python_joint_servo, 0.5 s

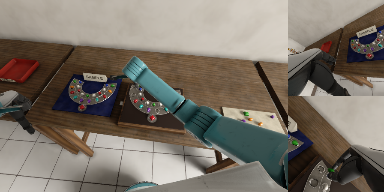R joints 43 0 -39 77 -8 -86 56, 578 -82 81, 1 -1 -100, 94 -34 1, 3, tips 15 33 125, 16 59 125, 6 43 72. L joints 53 70 -57 138 38 -90 81, 413 302 199, 2 1 -100, -94 -34 -2, 96, tips 15 12 123, 21 -106 124, 4 -106 125. Torso joints 366. Base. Head -12 53. Camera 122 -15 594, 59 -13 -80, -21 -98 0
right.servo_j([0.742, 0.008, -0.677, 1.344, -0.141, -1.497, 0.977])
right.gripper.move(0.003)
right.move_thumb(0.015, 0.033, 0.125)
right.move_index(0.016, 0.059, 0.125)
right.move_middle(0.006, 0.043, 0.072)
left.servo_j([0.931, 1.214, -0.996, 2.402, 0.668, -1.576, 1.417])
left.gripper.move(0.096)
left.move_thumb(0.015, 0.012, 0.123)
left.move_index(0.021, -0.106, 0.124)
left.move_middle(0.004, -0.106, 0.125)
torso.move(0.366)
base.move(0.000, 0.000, 0.000)
head.move(-0.211, 0.925)

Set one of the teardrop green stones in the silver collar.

right.servo_j([0.822, -0.065, -0.742, 1.154, -0.173, -1.489, 1.153])
right.gripper.move(0.001)
right.move_thumb(0.014, 0.034, 0.124)
right.move_index(0.016, 0.058, 0.125)
left.servo_j([0.933, 1.215, -0.994, 2.403, 0.672, -1.576, 1.416])
torso.move(0.365)
